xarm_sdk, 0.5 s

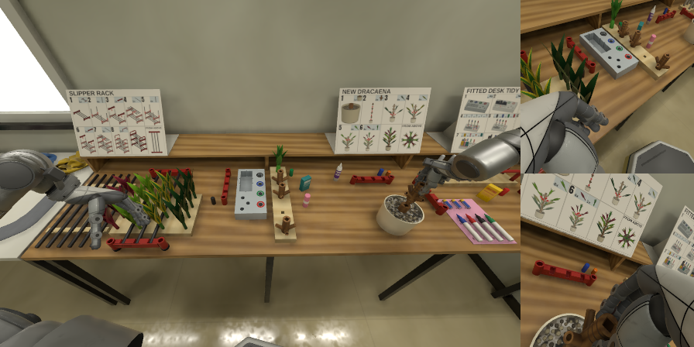R 697 -417 220, 0 1 -100, 96 -28 0, 19, tips 15 31 134, 26 68 136, 7 66 135, -11 46 60. L 319 428 254, -49 -50 -72, -87 18 46, 104, tips 9 10 133, 25 -112 135, 7 -113 135, -11 -113 131. Base. Camera 135 19 715, 71 16 -69, 22 -98 0
right.set_servo_cartesian([697.2, -416.9, 220.5, -179.9, -0.4, 73.8])
right.set_gripper_position(159)
right.move_thumb(15.4, 31.3, 134.2)
right.move_index(26.3, 68.2, 135.9)
right.move_middle(7.1, 65.5, 134.7)
right.move_ring(-10.7, 46.3, 60.1)
left.set_servo_cartesian([318.6, 427.9, 253.9, 147.1, -31.5, -83.3])
left.set_gripper_position(850)
left.move_thumb(8.8, 9.9, 133.1)
left.move_index(24.9, -112.5, 134.8)
left.move_middle(6.5, -112.6, 135.3)
left.move_ring(-11.3, -113.2, 131.3)
base.move(0.0, 0.0, 0.0)

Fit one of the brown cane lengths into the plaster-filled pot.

right.set_servo_cartesian([698.2, -418.8, 207.9, -179.9, -1.3, 72.3])
right.set_gripper_position(34)
right.move_thumb(15.4, 46.3, 130.2)
right.move_index(24.1, 56.5, 132.1)
right.move_middle(7.1, 62.1, 133.1)
right.move_ring(-10.6, 45.5, 60.7)
